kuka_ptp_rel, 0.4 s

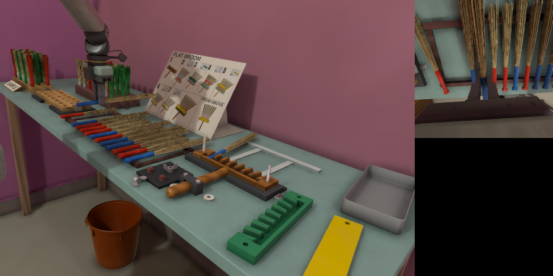R joints -54 41 18 86 -15 55 38, 276 540 107, 0 0 -100, 63 -78 0, 12. Torso joints 535. Camera 513 -521 373, 13 93 -34, 99 -11 8

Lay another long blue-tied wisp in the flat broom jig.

PTP_REL {A1 10.18, A2 -4.35, A3 0.21, A4 7.89, A5 0.84, A6 -3.41, A7 -10.09}
GRIP(0.4)
